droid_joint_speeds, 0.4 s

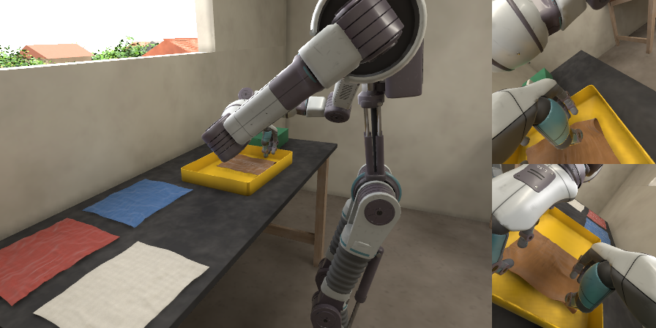R joints 13 47 0 91 83 -86 -74, 526 -467 68, 1 1 -100, 25 97 1, 34, tips 21 31 153, 30 85 155, 6 85 155. L joints 58 -7 -86 83 62 -58 -20, 371 -429 66, 1 1 -100, 25 97 1, 34, tips 21 -31 153, 30 -85 155, 6 -85 154. Torso joints 569. Base. Camera 22 1040 565, 28 -90 -35, -96 -29 -3

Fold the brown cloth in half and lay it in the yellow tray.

[0.07, 0.05, 0.01, 0.17, 0.04, -0.09, 0.21, 0.66, 0.000, -0.010, 0.000, 0.000, 0.011, 0.000, 0.000, 0.012, 0.000, 0.24, 0.08, -0.05, 0.19, 0.16, 0.00, 0.16, 0.64, 0.000, 0.009, 0.000, 0.000, -0.011, 0.000, 0.000, -0.010, 0.000, 0.000, 0.000, 0.000, 0.000]
